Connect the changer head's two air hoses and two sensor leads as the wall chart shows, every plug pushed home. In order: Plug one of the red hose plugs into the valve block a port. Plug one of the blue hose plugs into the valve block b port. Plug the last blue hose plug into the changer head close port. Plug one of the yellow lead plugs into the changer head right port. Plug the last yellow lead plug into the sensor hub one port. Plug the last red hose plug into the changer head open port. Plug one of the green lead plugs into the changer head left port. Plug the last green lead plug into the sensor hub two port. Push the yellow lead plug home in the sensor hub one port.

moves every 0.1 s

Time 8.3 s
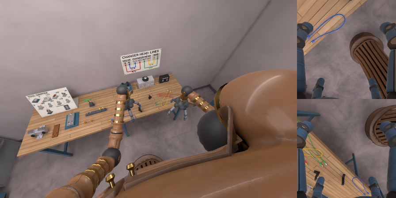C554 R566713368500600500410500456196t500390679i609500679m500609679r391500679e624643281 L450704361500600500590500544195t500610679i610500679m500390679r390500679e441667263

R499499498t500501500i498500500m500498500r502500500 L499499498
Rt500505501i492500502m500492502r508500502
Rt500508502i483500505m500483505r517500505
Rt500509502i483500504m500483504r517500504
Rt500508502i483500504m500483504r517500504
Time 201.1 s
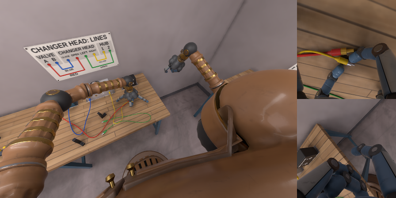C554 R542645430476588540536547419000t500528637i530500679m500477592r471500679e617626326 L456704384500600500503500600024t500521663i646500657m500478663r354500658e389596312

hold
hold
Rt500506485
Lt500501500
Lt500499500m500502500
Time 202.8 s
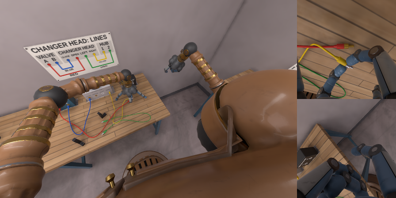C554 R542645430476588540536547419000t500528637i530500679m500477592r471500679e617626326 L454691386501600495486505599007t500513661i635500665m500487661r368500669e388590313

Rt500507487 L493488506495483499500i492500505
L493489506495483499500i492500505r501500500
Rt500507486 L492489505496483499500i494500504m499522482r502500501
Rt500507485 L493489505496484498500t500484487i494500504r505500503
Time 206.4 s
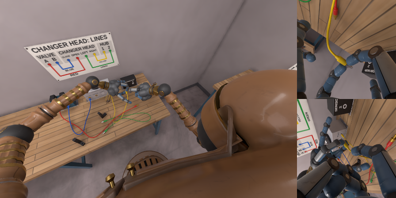C554 R466656376424553537490547412000t500528636i530500679m500476592r471500679e588668288 L447669389564571531431570482006t500513662i615500677m501487661r384500677e353611276

Rt500507487
Lt501484486m498522483
Rt500507486
R501500499t500507485
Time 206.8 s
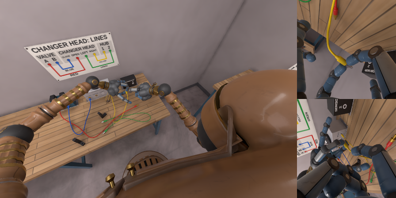C554 R466656376424553537490547412000t500528637i530500679m500476592r471500679e588668288 L447669389564571531431570482006t500513662i615500677m500487661r384500677e353611276

hold
hold
hold
R500499499
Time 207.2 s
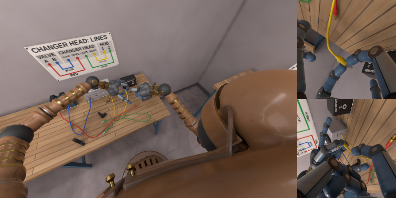C554 R466656376424553537490547412000t500528637i530500679m500477592r471500679e588668288 L447669389564571531431570482006t500513662i615500677m500487661r384500677e353611276

Rt500507487
hold
hold
hold
Rt500506485
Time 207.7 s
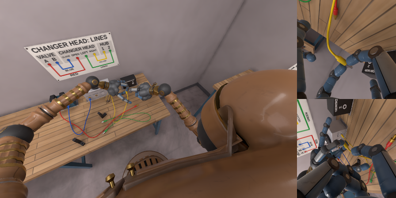C554 R466656376424553537490547412000t500528637i530500679m500477592r471500679e588668288 L447669389564571531431570482006t500513662i615500677m500487661r384500677e353611276

hold
hold
hold
hold
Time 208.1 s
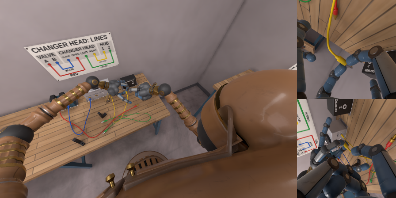C554 R466656376424553537490547412000t500527636i530500679m500476592r471500679e588668288 L447669389564571531431570482006t500513662i615500677m500487661r384500677e353611276

Rt500507486
hold
hold
hold
Rt500507485
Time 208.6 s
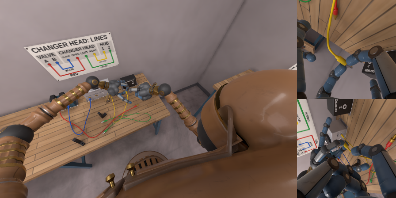C554 R466656376424553537490547412000t500528637i530500679m500476592r471500679e588668288 L447669389564571531431570482006t500513662i615500677m500487661r384500677e353611276

hold
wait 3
Rt500507487
hold
hold
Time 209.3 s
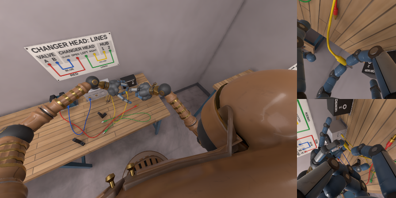C554 R466656376424553537490547412000t500528637i530500679m500477592r471500679e588668288 L447669389564571531431570482006t500513661i615500677m500487661r384500677e353611276

hold
Rt500506485
hold
hold
hold
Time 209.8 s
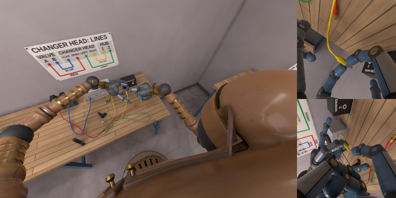C554 R466656376424553537490547412000t500527636i530500679m500476592r471500679e588668288 L447669389564571531431570482006t500513661i615500677m500487661r384500677e353611276

Lt501484485m498521483
Rt500507486
hold
hold
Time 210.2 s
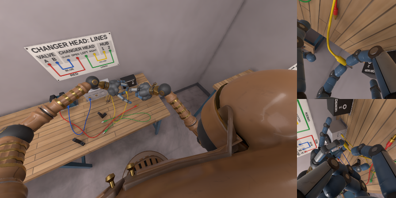C554 R466656376424553537490547412000t500528637i530500679m500476592r471500679e588668288 L447669389564571531431570482006t500512661i615500677m500487661r384500677e353611276

hold
Rt500507485
hold
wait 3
Rt500507487
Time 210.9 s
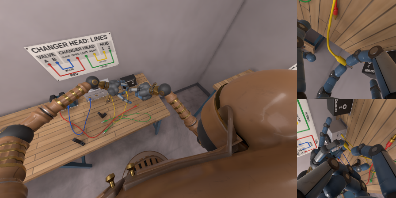C554 R466656376424553537490547412000t500528637i530500679m500477592r471500679e588668288 L447669389564571531431570482006t500512661i615500677m500487661r384500677e353611276

hold
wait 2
Rt500506485
hold
hold
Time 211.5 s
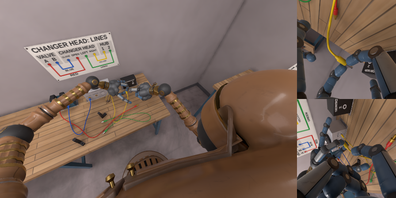C554 R466656376424553537490547412000t500528636i530500679m500476591r471500679e588668288 L447669389564571531431570482006t500512661i615500677m499487661r384500677e353611276

hold
hold
Rt500507486
hold
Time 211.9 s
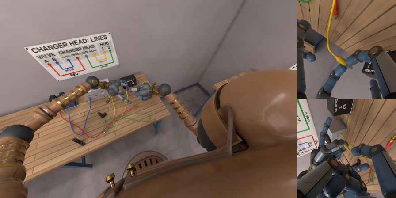C554 R466656376424553537490547412000t500527636i530500679m500476592r471500679e588668288 L447669389564571531431570482006t500512661i615500677m499487661r384500677e353611276

hold
hold
Rt500507485
hold
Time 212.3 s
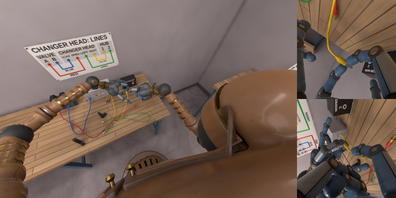C554 R466656376424553537490547412000t500528637i530500679m500476592r471500679e588668288 L447669389564571531431570482006t500512661i615500677m499487661r384500677e353611276

hold
hold
hold
Rt500507487
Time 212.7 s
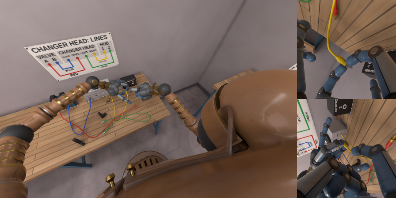C554 R466656376424553537490547412000t500528636i530500679m500477592r471500679e588668288 L447669389564571531431570482006t500512661i615500677m499487661r384500677e353611276

hold
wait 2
Rt500506485
hold
hold
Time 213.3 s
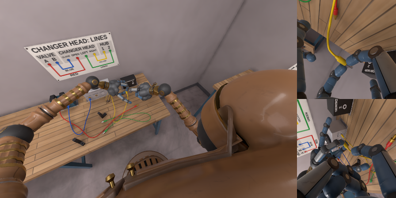C554 R466656376424553537490547412000t500528636i530500679m500476591r471500679e588668288 L447669389564571531431570482006t500512661i615500677m499487661r384500677e353611276

hold
hold
Rt500507486
hold
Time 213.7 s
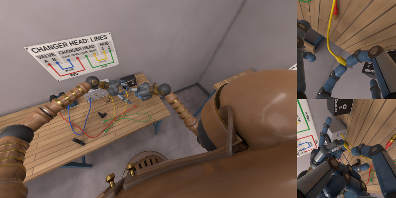C554 R466656376424553537490547412000t500527636i530500679m500476592r471500679e588668288 L447669389564571531431570482006t500512661i615500677m499487661r384500677e353611276

hold
hold
hold
hold
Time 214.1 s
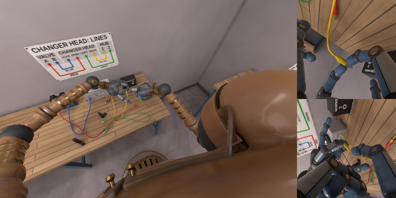C554 R466656376424553537490547412000t500528637i530500679m500476592r471500679e588668288 L447669389564571531431570482006t500512661i615500677m499487661r384500677e353611276

hold
hold
hold
Rt500507487
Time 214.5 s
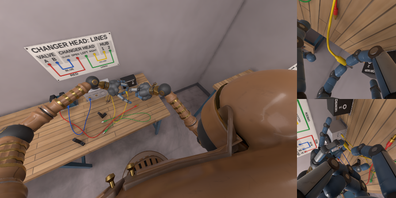C554 R466656376424553537490547412000t500528637i530500679m500477592r471500679e588668288 L447669389564571531431570482006t500512661i615500677m499487661r384500677e353611276

hold
hold
Lt500485487m500522483
Rt500506485
hold
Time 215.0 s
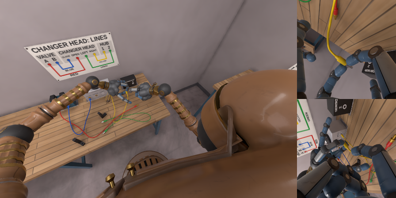C554 R466656376424553537490547412000t500528637i530500679m500476592r471500679e588668288 L447669389564571531431570482006t500512661i615500677m500487661r384500677e353611276

hold
hold
hold
Rt500507486
hold
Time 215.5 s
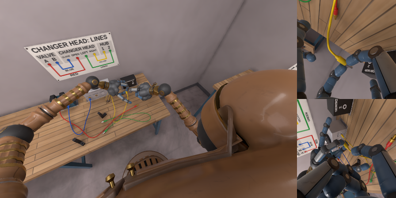C554 R466656376424553537490547412000t500527636i530500679m500476592r471500679e588668288 L447669389564571531431570482006t500512661i615500677m500487661r384500677e353611276

hold
hold
hold
hold
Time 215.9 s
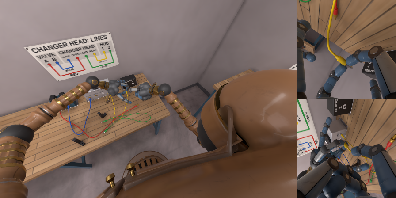C554 R466656376424553537490547412000t500528637i530500679m500476592r471500679e588668288 L447669389564571531431570482006t500512661i615500677m500487661r384500677e353611276

hold
hold
hold
Rt500507487
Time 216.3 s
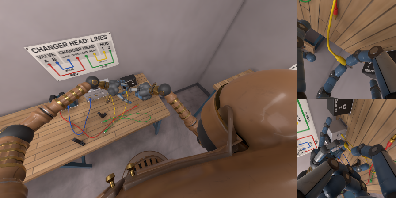C554 R466656376424553537490547412000t500528637i530500679m500476592r471500679e588668288 L447669389564571531431570482006t500512661i615500677m500487661r384500677e353611276

hold
hold
hold
Rt500506486
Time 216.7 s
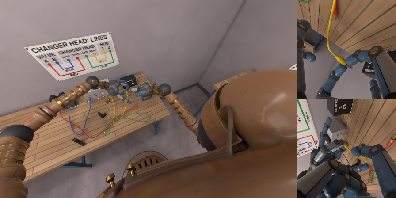C554 R466656376424553537490547412000t500528637i530500679m500476592r471500679e588668288 L447669389564571531431570482006t500512661i615500677m500487661r384500677e353611276

Rt500506485
hold
hold
hold
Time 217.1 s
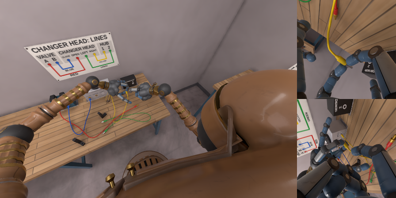C554 R466656376424553537490547412000t500527636i530500679m500476592r471500679e588668288 L447669389564571531431570482006t500512661i615500677m500487661r384500677e353611276

hold
Rt500507487
hold
Rt500507486
Rt500507485
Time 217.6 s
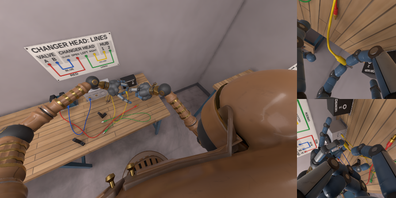C554 R466656376424553537490547412000t500528637i530500679m500476592r471500679e588668288 L447669389564571531431570482006t500512661i615500677m500487661r384500677e353611276

hold
hold
hold
hold
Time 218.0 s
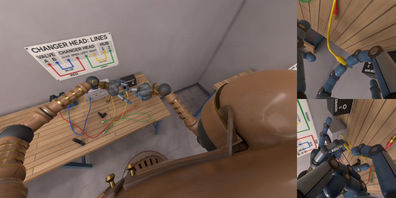C554 R466656376424553537490547412000t500528637i530500679m500477592r471500679e588668288 L447669389564571531431570482006t500512661i615500677m500487661r384500677e353611276

R493505501501501501500t500506487e502499504
R484511504502503501500e504497509
R478514506503504502500e502496513
R474516507504504502500t500507486e499497515
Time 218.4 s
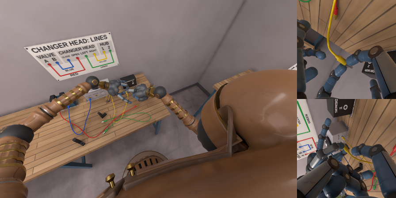C554 R459661379425550542485549414000t500528637i530500679m500476592r471500679e589666291 L447669389564571531431570482006t500512661i615500677m500487662r384500677e353611276

R475516507503504501500t500507485e495498515
R479514507502503501500e488503510
R484510507t500506485e484506504
R488506505e485505502 Lm500523481
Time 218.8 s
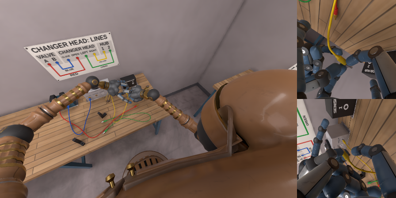C554 R450667383425549545482551416000t500528636i530500679m500477592r471500679e585667296 L448669389564571531431570482006t500512661i615500677m500487662r384500677e353611276

R494503502e491502502
Rt500507487
R500499499
hold
hold
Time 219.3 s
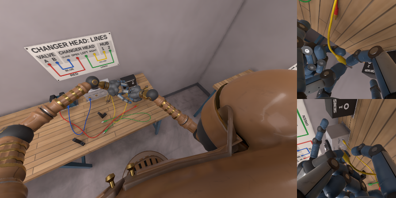C554 R449668384426549546482551416000t500528637i530500679m500476592r471500679e583667296 L448669389564571531431570482006t500512661i615500677m500487662r384500677e353611276

Rt500506486
Rt500506485
Ri493500500r507500500
hold
Ri493500500r507500500
Rt500507486i493500500r507500500
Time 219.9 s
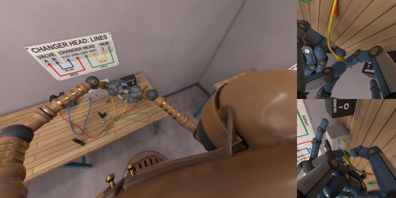C554 R449668384426549546482551416000t500527636i523500679m500476592r477500679e583667296 L448669389564571531431570482006t500512661i615500677m500487662r384500677e353611276

Rt500507487i493500500r507500500
Ri493500500r507500500
Rt500507486i492500499r508500499
Rt500507485i491500497r509500497
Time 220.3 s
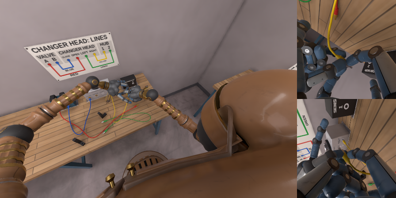C554 R449668384426549546482551416000t500528637i516500680m500476592r485500680e583667296 L448669389564571531431570482006t500512661i615500677m500487662r384500677e353611276

Ri489500496r511500496
Ri488500495r512500494
hold
hold
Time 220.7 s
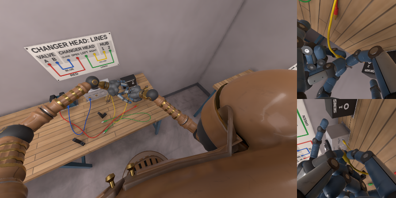C554 R449668384426549546482551416000t500528636i514500681m500477592r487500680e583667296 L447669389564571531431570482006t500512661i615500677m500487662r384500677e353611276

Rt500506487
Lt500492494m500513491
Lt500500499m500501500
Lt500501500m500499500
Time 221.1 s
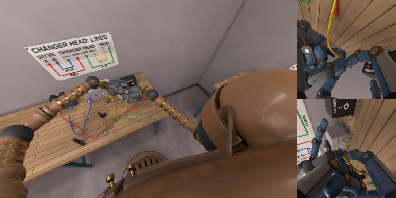C554 R449668384426549546482551416000t500528637i514500681m500476592r487500680e583667296 L447669389564571531431570482007t500513661i615500677m500486663r384500677e353611276

Lt500501499m500499499
Lt500502499m500499499
Lt500503499i502500499m500498499r498500499
Lt500508501i513500493m500493500r486500493
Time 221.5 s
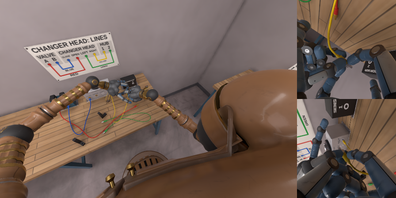C554 R449668384426549546482551416000t500528637i514500681m500476591r487500680e583667296 L448669389564571531431570482012t500516661i615500677m500484662r384500677e353611276

Li517500491m500493501r483500490
Lt500504502i521500487m500495501r479500486
Li514500491
Li510500493r488500491
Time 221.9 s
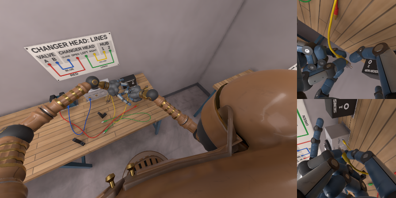C554 R449668384426549546482551416000t500528637i514500681m500476592r487500680e583667296 L448669389564571531431570482025t500522663i637500664m500478663r362500664e353611276

Li507500495r493500494
L496495497i506500495
L489487493r499500499
L480481488500498500500r495500496
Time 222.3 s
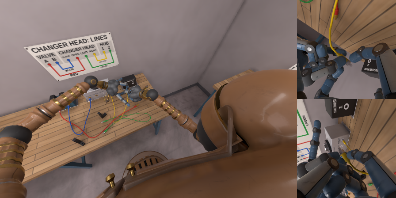C554 R449668384425549546482551416000t500528637i514500681m500476592r487500680e583667296 L445667388564571531431570482025t500522663i645500658m500477663r358500661e352610274

L472478484499495501500r495500496e480487480
L466479480498491501500r498500498e477484474
L462483477496488501500e477485469
R500500502501500498500 L460487476496487502500r499500499e478486467
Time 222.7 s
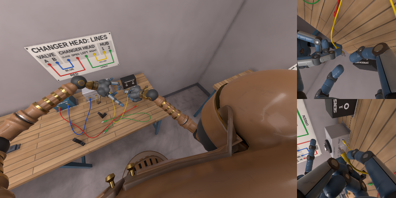C554 R449668384425548546482551416000t500527637i514500681m500476592r487500680e583667296 L430658380558573537433568471025t500522663i646500658m500477663r356500659e341604262

R500500507503499494500 L461489475496486502500e480487466
R499500512504499489500 L461489476495485501500e482487466
R498501517505499485500 L462490476495485501500e484486467
R497502520506499484500 L465491478496487501500e487487470
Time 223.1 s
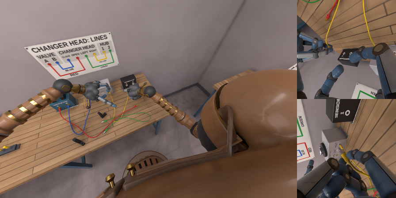C554 R449668390433557547492558419000t500528637i514500681m500476592r487500680e579666305 L412654370547576545441565451025t500522663i646500658m500477663r355500659e333597245

R498502521507499483500 L470492481496489500500e490490473
R499501520507499483500 L476493485497490500500e493492479
R498501520506499483500 L482494488497493500500
R498502521506499483500 L489496492498496500500
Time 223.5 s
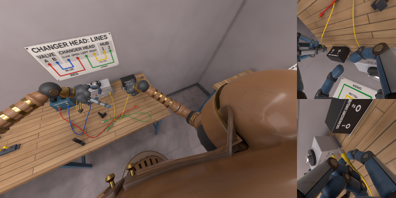C554 R448670399448568552510565425000t500528637i514500681m500476591r487500680e574659324 L401651363540578548450562440025t500522663i646500658m500477663r355500659e329594235

R498503521507500483500
R497508521507500483500
R496517522506500484500
R497526520505500488500 L501499499
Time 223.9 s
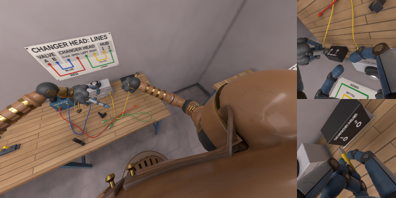C554 R447675410467574559528567431000t500528637i514500681m500476592r487500680e567649339 L399651362539579548450562439025t500522663i646500658m500477663r355500659e329593233

R497533513503500494500
R498532506501500498500
R500526503e496508492
R501517501
